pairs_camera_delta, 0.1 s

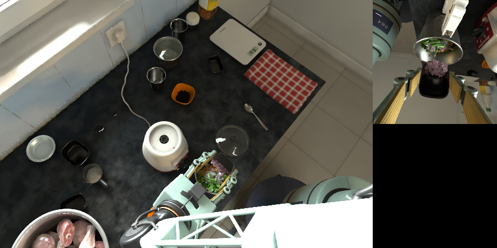R 103 130 776, 54 -34 77, -73 -65 22, 72. Base. Camera 966, 4 -36 -93

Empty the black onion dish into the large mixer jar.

position x=-4 y=+6 z=+1 rotation rx=+7.1 ry=+6.8 rz=-2.3 grip=-5
